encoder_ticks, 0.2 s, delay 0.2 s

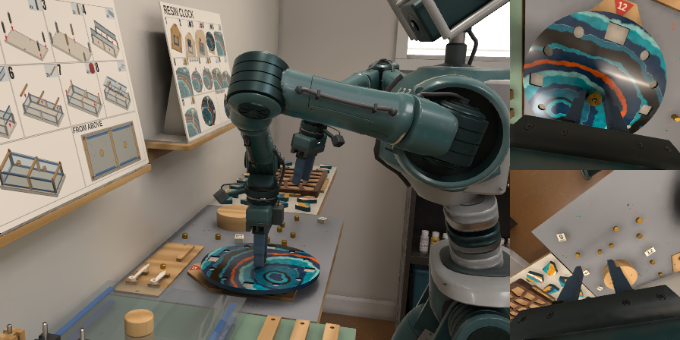R joints 118 69 -123 135 -99 77 -98, 356 -272 143, 19 -6 -98, 29 96 0, 45. L joints 106 21 -127 111 -85 56 88, 383 76 51, 0 0 -100, 8 -100 0, 34. Torso joints 439. Base. Camera 149 1116 482, 23 -95 -22, -97 -24 2
3394,2839,649,3588,921,2924,935,45,3253,2285,607,3310,1076,2686,3050,34,439,0,0,2048

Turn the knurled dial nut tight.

3394,2838,649,3588,921,2924,936,45,3251,2289,612,3310,1075,2691,2970,19,439,0,0,2048
